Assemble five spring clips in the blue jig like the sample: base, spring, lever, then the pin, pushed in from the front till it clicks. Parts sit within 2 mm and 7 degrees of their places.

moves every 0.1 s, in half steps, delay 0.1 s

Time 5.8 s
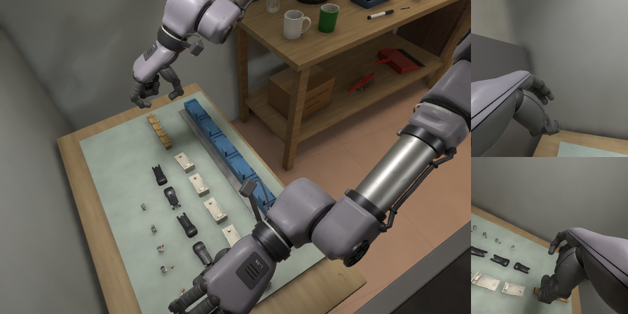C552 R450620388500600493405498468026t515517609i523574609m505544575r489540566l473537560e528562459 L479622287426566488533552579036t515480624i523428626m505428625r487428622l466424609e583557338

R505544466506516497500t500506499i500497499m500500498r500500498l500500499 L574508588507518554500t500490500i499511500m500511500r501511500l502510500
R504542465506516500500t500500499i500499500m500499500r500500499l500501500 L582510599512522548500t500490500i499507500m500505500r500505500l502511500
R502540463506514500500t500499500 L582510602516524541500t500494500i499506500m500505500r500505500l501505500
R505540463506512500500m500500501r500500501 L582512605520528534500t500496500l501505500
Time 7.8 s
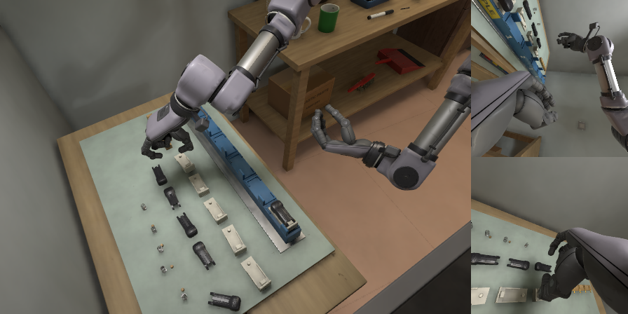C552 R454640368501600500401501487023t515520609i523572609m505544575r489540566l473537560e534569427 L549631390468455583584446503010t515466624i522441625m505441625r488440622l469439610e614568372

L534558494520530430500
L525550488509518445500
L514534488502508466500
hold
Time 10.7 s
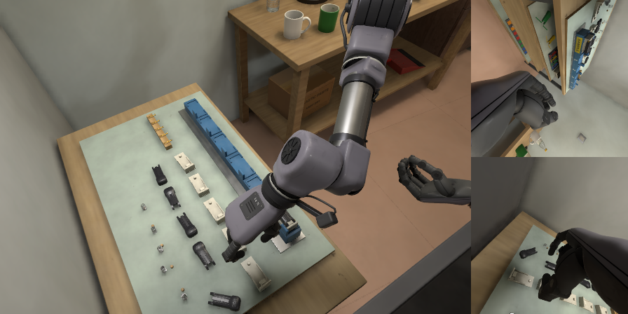C552 R501640310500600500409500459023t515520609i523572609m505544575r489540566l473537560e561569389 L593643358440460569551414494010t515466624i522441625m505441625r488440622l469439610e653568354

R500536500e500534500 L500536500e500536500
R500548500e499542499 L500548500e497544489
R500552500e499544499 L500554500e494544477
R499548499e499542499 L500550500e497542483
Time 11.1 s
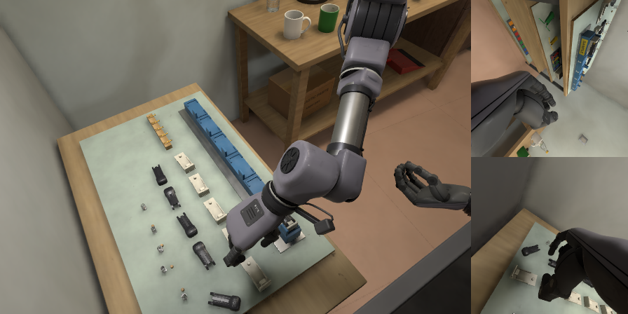C552 R501648310500600500409500459023t515520609i523572609m505544575r489540566l473537560e561575389 L593650358440460569551414494010t515466624i522441625m505441625r488440622l469439610e652574353

R500544500e500542500 L500544500e498542493
R500542500e500542500 L500542500e500542500
R500542500e500542500 L500542500e500542500
R500540500e500542500 L500542500e500542503
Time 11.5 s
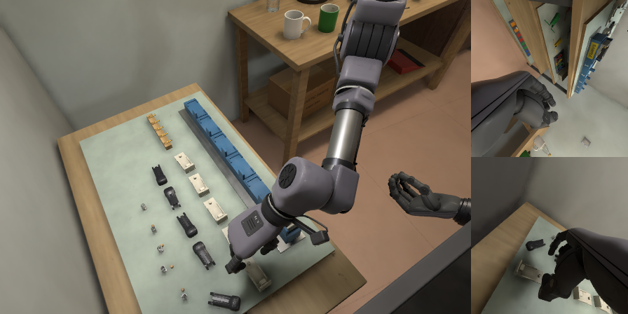C552 R501659309500600500409500459023t515520609i523572609m505544575r489540566l473537560e560586388 L593661358440460569551414494010t515466624i522441625m505441625r488440622l469439610e652585350

R500536500e503542503 L500536500e505542518
R500524500e503538506 L500524500e509538534
hold
hold
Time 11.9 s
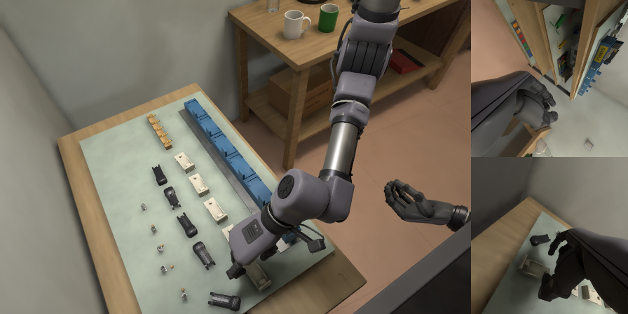C552 R501665309500600500409500459023t515520609i523572609m505544575r489540566l473537560e561594389 L593668358440460569551414494010t515466624i522441625m505441625r488440622l469439610e653593355

hold
hold
hold
R507522493
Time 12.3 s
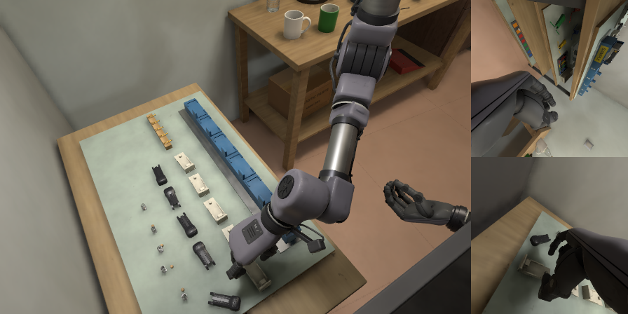C552 R501665309500600500409500459023t515520609i523572609m505544575r489540566l473537560e561593389 L593668358440460569551414494010t515466624i522441625m505441625r488440622l469439610e653592354

R511542486500498500500 L500500500
R511550486
R506544491
R501528499
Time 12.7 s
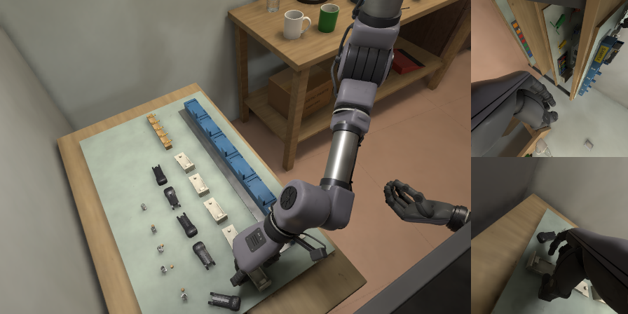C552 R503672307500600500409500458023t515520609i523572609m505544575r489540566l473537560e561593385 L593668358440460569551414494010t515466624i522441625m505441625r488440622l469439610e653592354

hold
hold
R500500500
Rt500502500i500499500
Rt500505500i499495500
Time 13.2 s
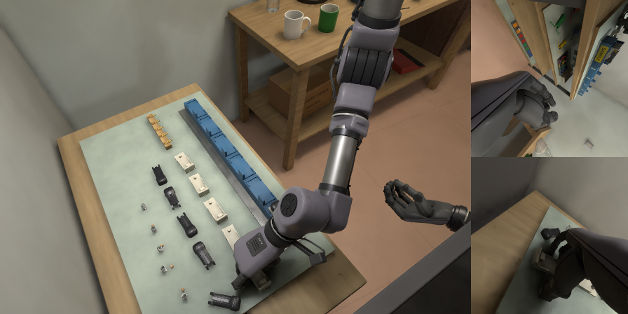C552 R503675307500600500409500458023t515520609i523572609m505544575r489540566l473537560e560593383 L593668358440460569551414494010t515466624i522441625m505441625r488440622l469439610e653592354

hold
Ri499495500
Ri499495500
Ri500498500
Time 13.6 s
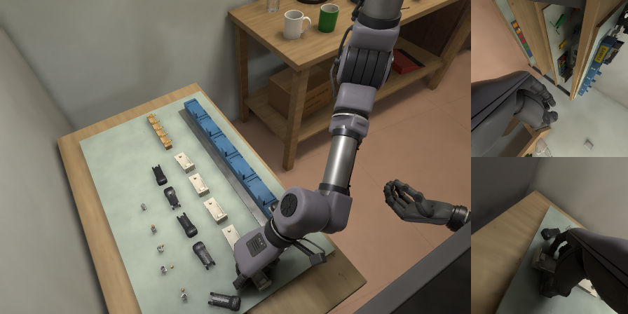C552 R503675307500600500409500458016t515525609i523567610m505544575r489540566l473537560e560593383 L593668358440460569551414494010t515466624i522441625m505441625r488440622l469439610e653592354

Rt500500499i500498499m500500499r500500499l500500499
Rt501504498i500496498m500500497r500500497l500500498
R500496500t501506497i500493496l500500497
R500470500t501506498i500494497m500500497r500500497
R500442506t501508498i500492497m500500497r500500497l500500497
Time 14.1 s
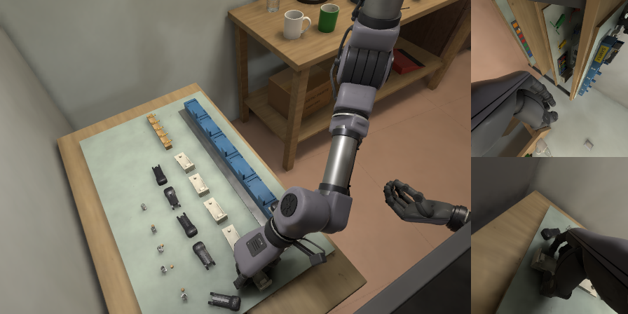C552 R503675307500600500409500458014t516525608i523565609m505544572r489540564l473537558e560593383 L593668358440460569551414494010t515466624i522441625m505441625r488440622l469439610e653592354

R502422524m500500497
R505416549500502500500m500500497r500500497l500500498
R508440580500504500500m500500497r500500497l500501498
R512474606500506500500
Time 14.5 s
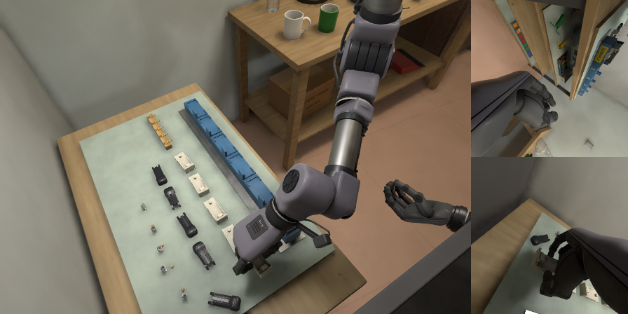C552 R504660312500600499409500459014t515526608i523565609m505544569r489540561l473537555e564593393 L593668358440460569551414494010t515466624i522441625m505441625r488440622l469439610e653592354

R513496619497506500500m500500497r500501498l500501498
R512500623497506500500
R512502620499506501500m500500497r500501498l500501498
R510502610499506501500
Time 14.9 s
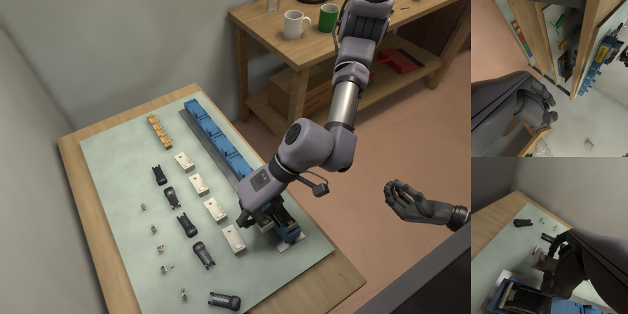C552 R506656339500600497407499463014t515526608i523565609m505544565r488541558l473538552e566585422 L593668358440460569551414494010t515466624i522441625m505441625r488440622l469439610e653592354

R510506588
R507508565499502499500m500501499r500502499l500501499
R503504531
R500502508500502500500
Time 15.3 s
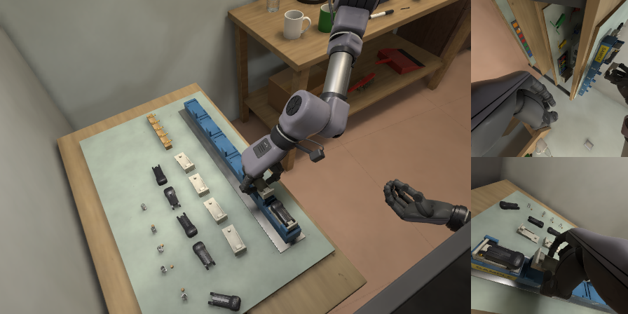C552 R508657355500600497406498465014t515526608i523565609m505544563r488542556l472539551e565579433 L593668358440460569551414494010t515466624i522441625m505441625r488440622l469439610e653592354

hold
hold
hold
hold
R500500500
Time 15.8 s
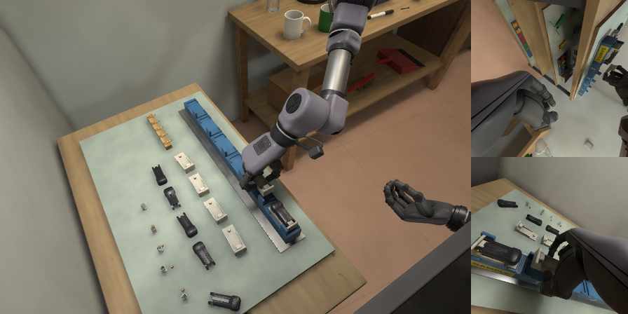C552 R508658356500600497406498466014t515526608i523565609m505545563r488543556l472540551e565579434 L593668358440460569551414494010t515466624i522441625m505441625r488440622l469439610e653592354

R499500501
hold
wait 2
R501522499500498500500
R503540497501496499500
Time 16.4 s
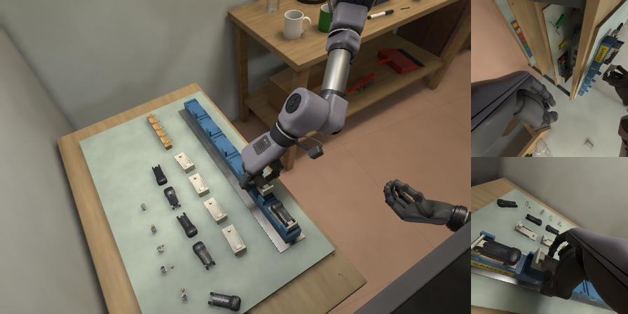C552 R508658356500600497406498466014t515526608i523565609m505545563r488543556l472540551e565579434 L593668358440460569551414494010t515466624i522441625m505441625r488440622l469439610e653592354

R503540497
R501526499
R500512500
hold
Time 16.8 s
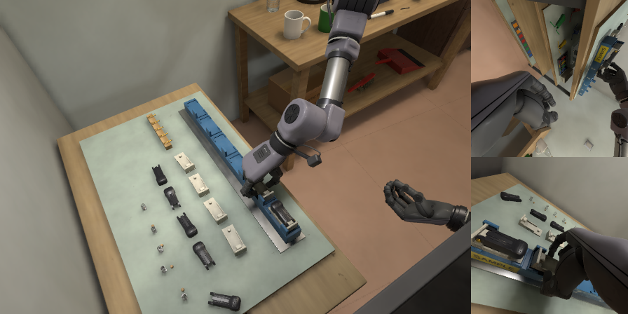C552 R508665356500600497406499465014t515526608i523565609m505545563r488543556l472540551e565581431 L593668358440460569551414494010t515466624i522441625m505441625r488440622l469439610e653592354

hold
Rt501505499i500494498
Rt500502499i500498499
Rt500499500i500501500
hold
Rt500499500
Rt500499500i500501500
Rt500496500i500503500
Ri500504500
Rm500500501r500499501l500500501
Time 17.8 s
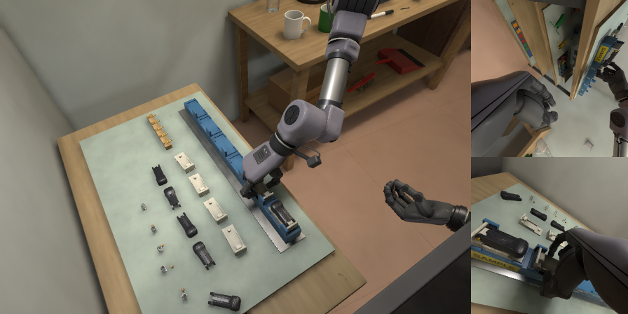C552 R508665356500600497406499465018t515523608i523568609m505545563r488543556l472540551e565581431 L593668358440460569551414494010t515466624i522441625m505441625r488440622l469439610e653592354

Rt501500500m500499505r500499505l500499504
R500494500m500500506r500499505l501497505
R496468496m500500506r500499505l501498506
R488444486t500502500i500498500m500499507r500498507l500499506
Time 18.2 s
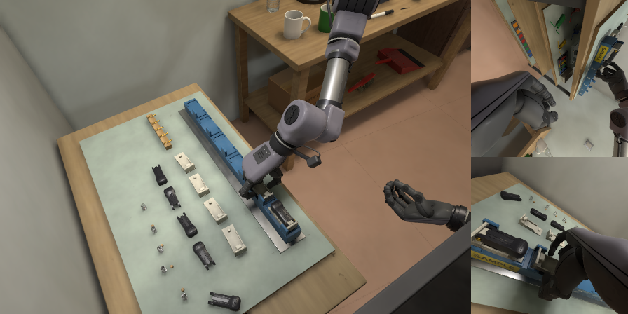C552 R508665356500600497406499465021t516521608i523571609m505544567r488542559l473539554e565581431 L593668358440460569551414494010t515466624i522441625m505441625r488440622l469439610e653592354

R461452451t500505500i500495500m500499506l500500504
R434478416501498501500
R416494394i500495500r500500501
R416502394i500496500
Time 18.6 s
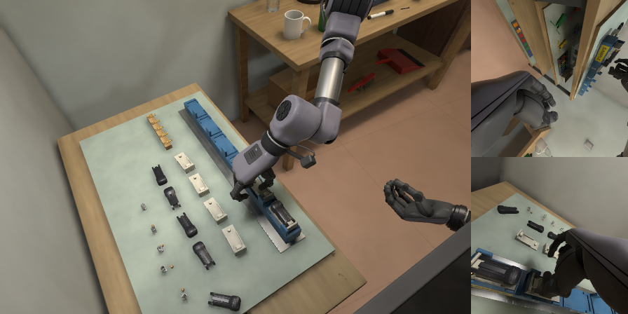C552 R501657347500600497407499464015t516525608i523567609m505543574r489540566l473537560e559583426 L593668358440460569551414494010t515466624i522441625m505441625r488440622l469439610e653592354

R418506398503500500500t500501500
R418506398t500502500
R415506392t500503500
R418506395501498501500t500501499i500498499m500500499r500500499
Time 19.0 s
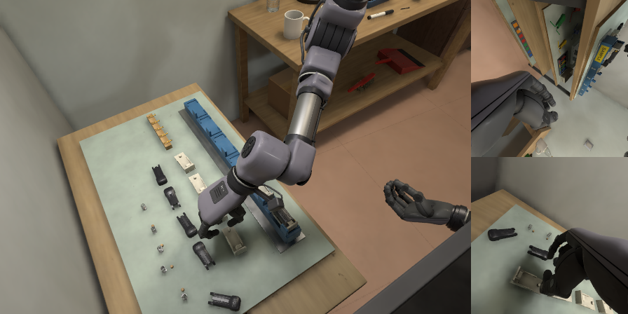C552 R483658324500600499407500464011t516527608i522563609m505543574r489540566l473537560e545591403 L593668358440460569551414494010t515466624i522441625m505441625r488440622l469439610e653592355

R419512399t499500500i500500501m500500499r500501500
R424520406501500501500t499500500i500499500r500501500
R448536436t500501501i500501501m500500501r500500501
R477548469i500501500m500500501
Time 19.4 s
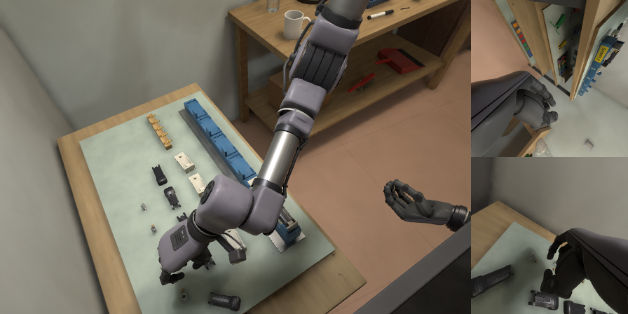C552 R466661302500600500407500463010t515528608i522562610m505543574r489541566l473537560e534589375 L593668358440460569551414494010t515466624i522441625m505441625r488440622l469439610e653592354

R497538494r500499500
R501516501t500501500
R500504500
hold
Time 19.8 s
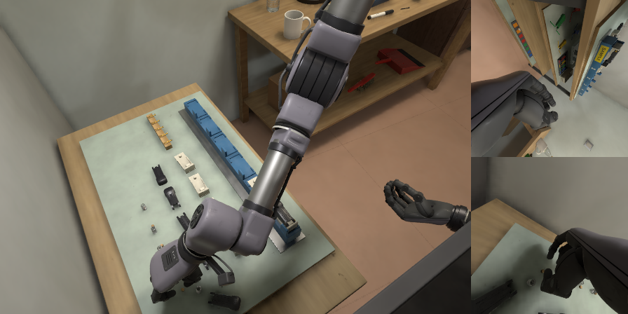C552 R463667298500600500407500463009t516529609i522563610m505543575r489540566l473537560e532586366 L593668358440460569551414494010t515466624i522441625m505441625r488440622l469439610e653592354

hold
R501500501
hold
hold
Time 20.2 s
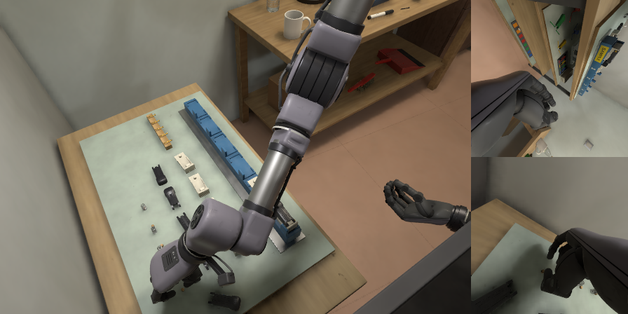C552 R463667298500600500407500463009t515530609i522563610m505543575r489540566l473537560e532586365 L593668358440460569551414494010t515466624i522441625m505441625r488440622l469439610e653592354

R486488514
R469480532
R450484555
R439496566
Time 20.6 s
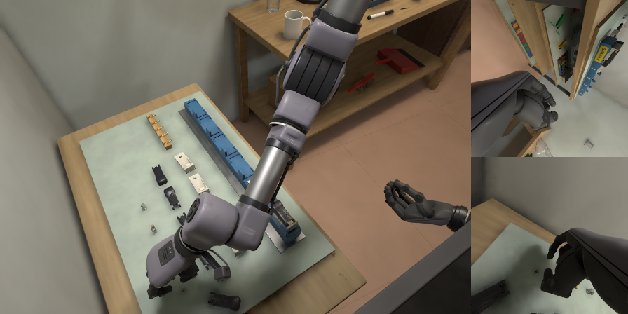C552 R460665301500600500407500463009t515530609i522563610m505543575r489540566l473537560e531587369 L593668358440460569551414494010t515466624i522441625m505441625r488440622l469439610e653592354

R447510557
R467520537
R488516516
R496506504
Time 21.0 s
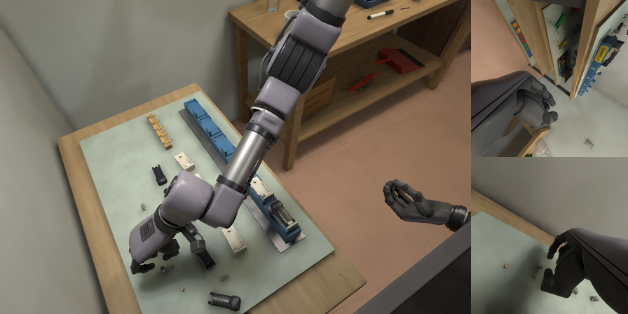C552 R449667313500600500407500463009t515530609i522563610m505543575r489540566l473537560e524585375 L593668358440460569551414494010t515466624i522441625m505441625r488440622l469439610e653592354

hold
hold
R506510491
R511522483501498499500
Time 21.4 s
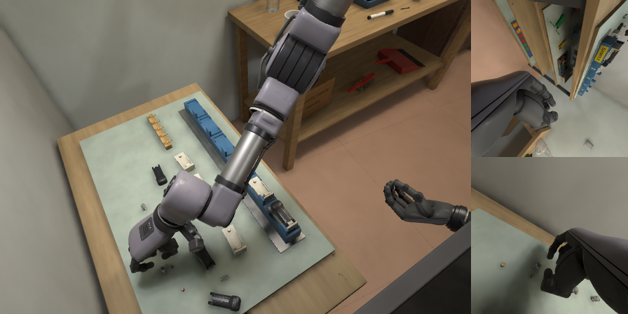C552 R449667313500600500407500463009t515530609i522563610m505543575r489540566l473537560e524585374 L593668358440460569551414494010t515466624i522441625m505441625r488440622l469439610e653592354

R510528484
R506526491500500500500
R501516499
hold
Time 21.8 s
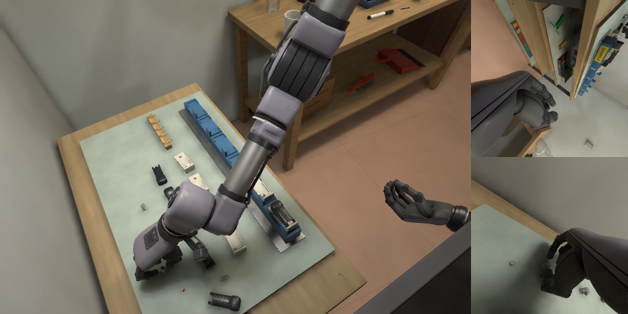C552 R450673311500600500407500463009t515530609i522563610m505543575r489540566l473537560e525584368 L593668358440460569551414494010t515466624i522441625m505441625r488440622l469439610e653592354

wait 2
Rt500501500i500498500
Rt500505500i500495500
hold
Ri500495500
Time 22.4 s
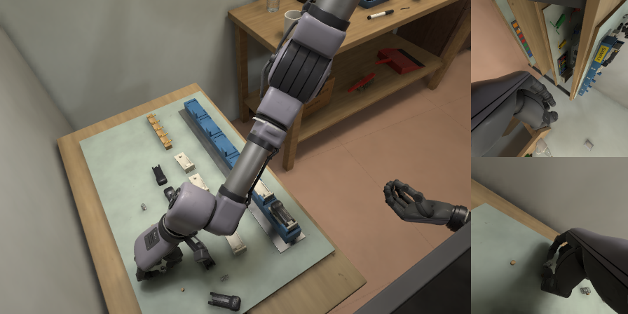C552 R450673310500600500407500463006t515531609i522561610m505543575r489540566l473537560e525584367 L593668358440460569551414494010t515466624i522441625m505441625r488440622l469439610e653592354

Rt500502500i500495500
Rt500502500i500495500
Rt500499499i500499499
Rt501502498i500497497m500500498r500501498l500500499
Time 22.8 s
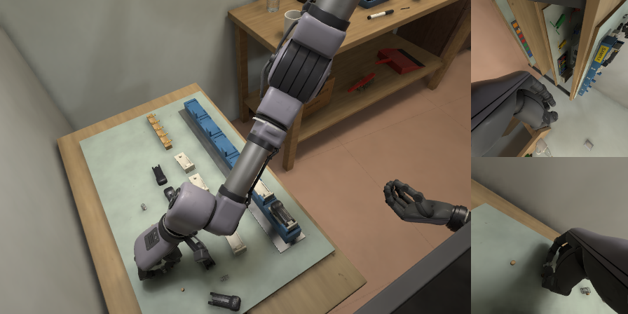C552 R450673310500600500407500463000t515534609i522556610m505543575r489540566l473537560e525584367 L593668358440460569551414494010t515466624i522441625m505441625r488440622l469439610e653592354

Rt501505497i500495496m500500497r500500497l500500497
Rt501506497m500500497r500500497
R500496500t501507498i500494498m500500497r500500497
R499472499m500500497r500500497l500500498
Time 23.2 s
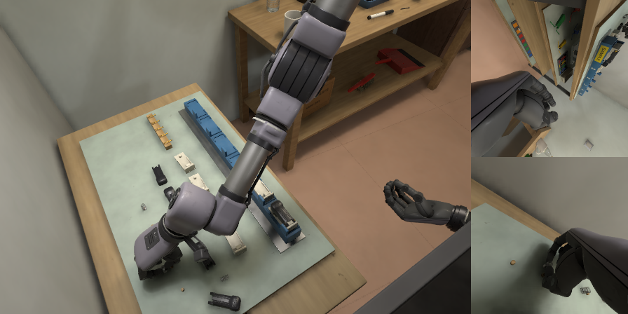C552 R450673310500600500407500463000t515535608i522555609m505543572r489540564l473537557e525584367 L593668358440460569551414494010t515466624i522441625m505441625r488440622l469439610e653592354

R500442503m500500497r500500497l500500498
R513418515m500500497r500500497l500500498
R532416531i499494496m500500497r500501497l500500498
R559442554
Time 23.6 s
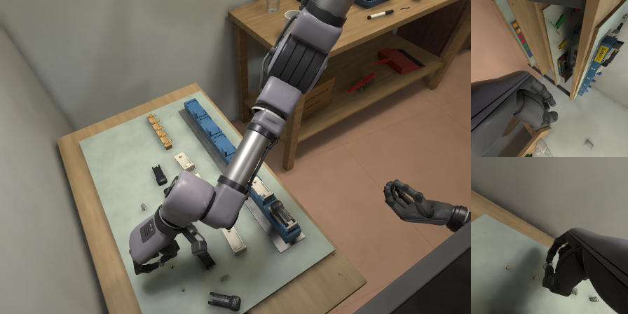C552 R451662312500600500407500463000t515535608i522556610m505544568r489540560l473537555e525586378 L593668358440460569551414494010t515466624i522441625m505441625r488440622l469439610e653592354

R578476572m500500497r500501498l500501498
R589498586
R589504586
R588504585m500501498r500501499l500501499
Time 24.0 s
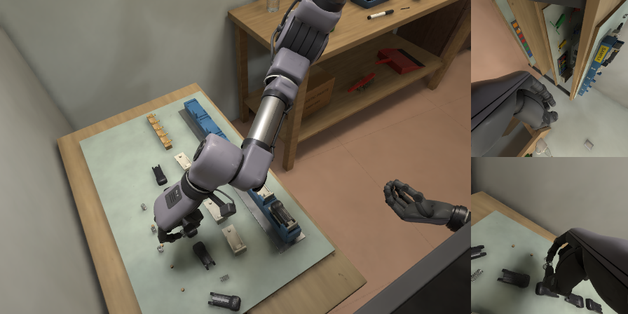C552 R466654326500600500407500463000t515535608i522555610m505544565r488541557l473538553e532587402 L593668358440460569551414494010t515466624i522441625m505441625r488440622l469439610e653592354

R590506585
R590506585
R586506583r500501499l500501499
R586504583
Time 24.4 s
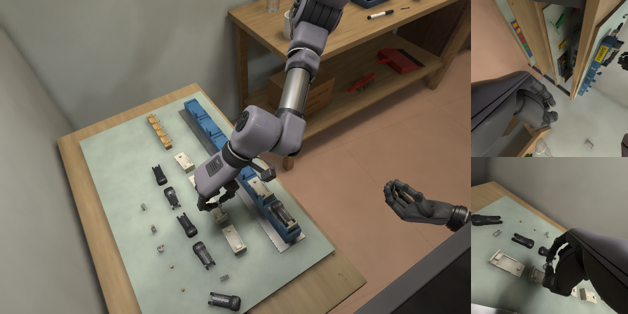C552 R485655344500600500407500463000t515535608i522555610m505545563r488542556l472539552e543583423 L593668358440460569551414494010t515466624i522441625m505441625r488440622l469439610e653592354

R582506579
R563512561
R543516542
R520512519
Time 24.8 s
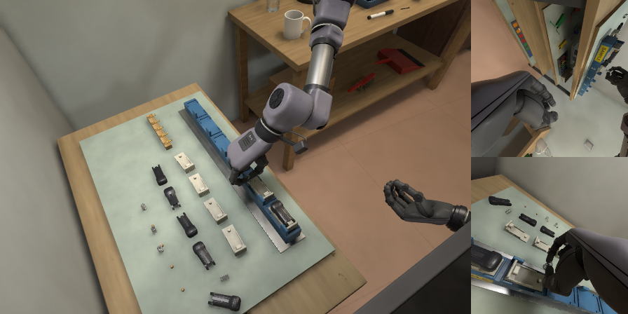C552 R502657361500600500407500463000t515535608i522555610m505545563r488543555l472540551e558576438 L593668358440460569551414494010t515466624i522441625m505441625r488440622l469439610e653592354

hold
hold
R500500500
R501502499
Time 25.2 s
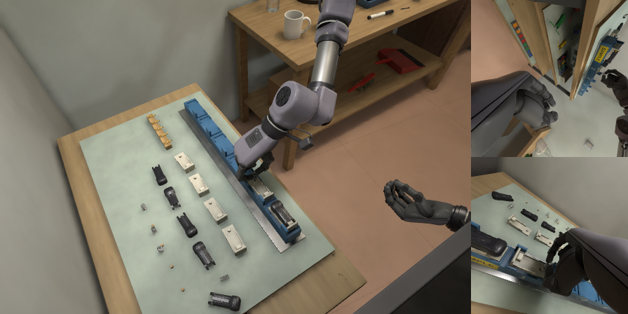C552 R504658363500600500407500463000t515535608i522555610m505545563r488543555l472540551e559575439 L593668358440460569551414494010t515466624i522441625m505441625r488440622l469439610e653592354

R501510499500502500500
R501520499
R501520499
R500514500
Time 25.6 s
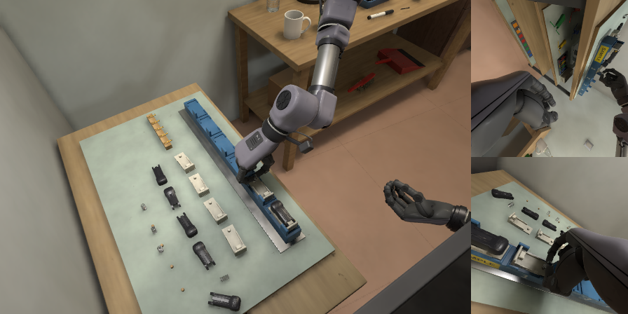C552 R504661362500600500407500464000t515535608i522555610m505545563r488543555l472540551e560577437 L593668358440460569551414494010t515466624i522441625m505441625r488440622l469439610e653592354

R500508500
hold
hold
Rt501505498i499495498
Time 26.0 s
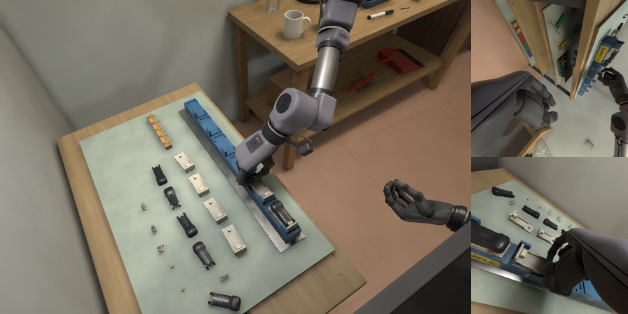C552 R504662362500600500407500464000t515535608i522555609m505545563r488543555l472540551e560577437 L593668358440460569551414494010t515466624i522441625m505441625r488440622l469439610e653592354

Rt500502499i500498499
Rt500499500i500501500
hold
Rt500499500i500501500
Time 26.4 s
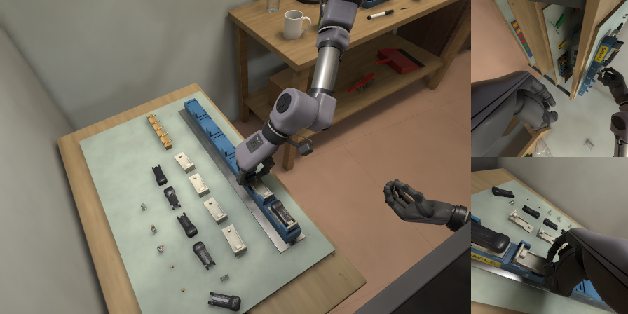C552 R504662362500600500407500464001t515534608i522556610m505545563r488543555l472540551e560577437 L593668358440460569551414494010t515466624i522441625m505441625r488440622l469439610e653592354

Rt500499500i500501500
Rt500497500i500503500
Rt500495500i500504500
Rt500497500i500504500m500500502r500499502l500499501
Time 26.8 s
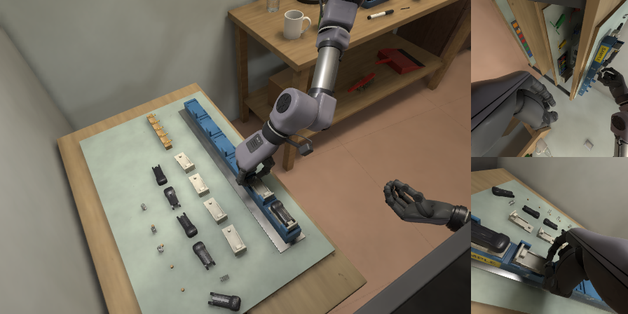C552 R504662362500600500407500464004t515532608i522559610m505545563r488543555l472540551e560577437 L593668358440460569551414494010t515466624i522441625m505441625r488440622l469439610e653592354

Rt500499500m500499506r500499505l500499504
R499496499t501501500r500499505l501498505
R494476486500496500500m500500506r500499505l500498505
R490458468500490500500t501500500i500501500m500500506r500499505l500499504
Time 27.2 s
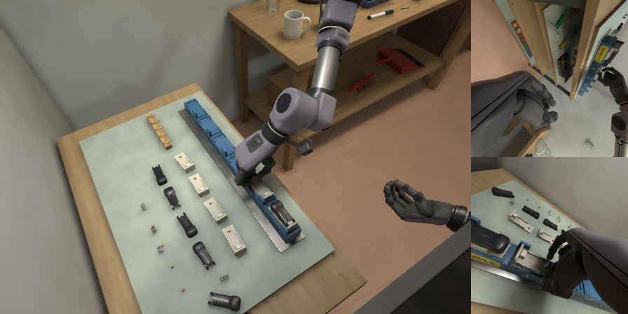C552 R504661362500600500407500463007t515530608i522562610m505544568r488542560l473538555e560577437 L593668358440460569551414494010t515466624i522441625m505441625r488440622l469439610e653592354

R478470431500476500500t500496500i500505500r500499505l500500503
R467492396500464500500t500493501i501508500r500499503
R461502376500458500500m500500501r500499502l500500501
R460504372500456500500t500496500
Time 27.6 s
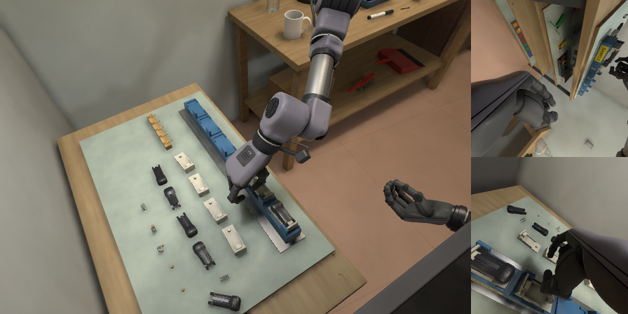C552 R498657342500600500418500442016t515525609i523569610m505544574r489540566l473538559e552583426 L593668358440460569551414494010t515466624i522441625m505441625r488440622l469439610e653592354

R460506378500458500500i500501500
R460506378500456500500
R460506378500456500500
R460508378500458500500
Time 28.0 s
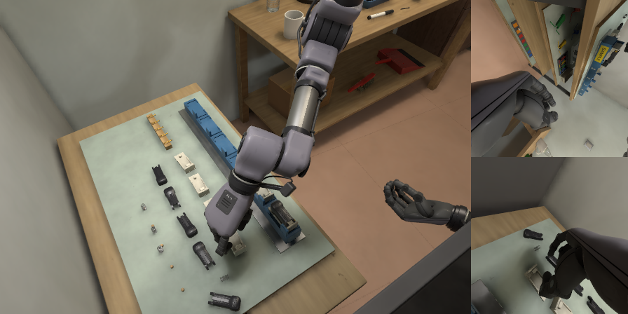C552 R491658319501600500437501422018t515523608i523570610m505544574r489540566l473538559e545589409 L593668358440460569551414494010t515466624i522441625m505441625r488440622l469439610e653592354

R461514382499458501500
R467524393499462501500
R479542430500474500500
R491550469500488500500
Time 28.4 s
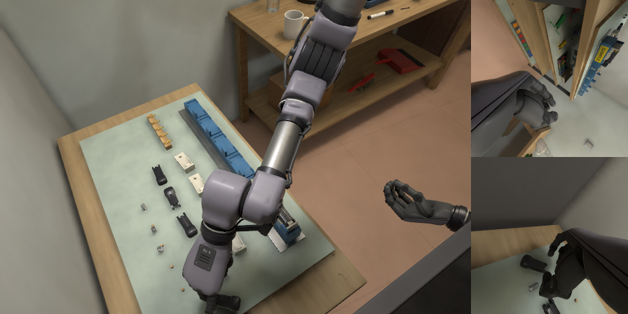C552 R483662295500600500462500408018t515523608i523570610m505544574r489540566l473538559e536590384 L593668358440460569551414494010t515466624i522441625m505441625r488440622l469439610e653592354

R500536497
R501516501
hold
hold
